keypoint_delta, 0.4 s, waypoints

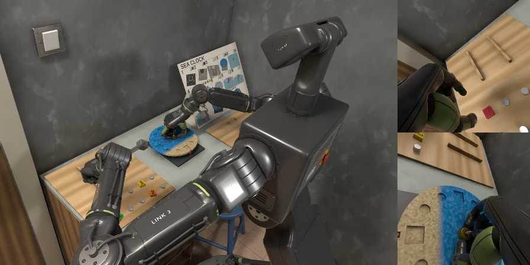R -26 829 1022, 0 100 0, -94 1 -33, 12, tips 17 28 107, 17 67 108, 6 43 71, -10 41 63, -22 39 57. L -223 748 673, 1 100 1, 74 0 -68, 21, tips 15 -22 125, 15 -71 126, 7 -44 74, -10 -40 66, -22 -39 59. Base. Camera 864, 6 61 79, 100 -9 0

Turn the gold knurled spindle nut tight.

R499499501479499514519499483t500500500i500500500m500500502r500500502l501500502 L500500500496500502502500496t500501500i500500500m500500500r500500500l500500500 B500500500
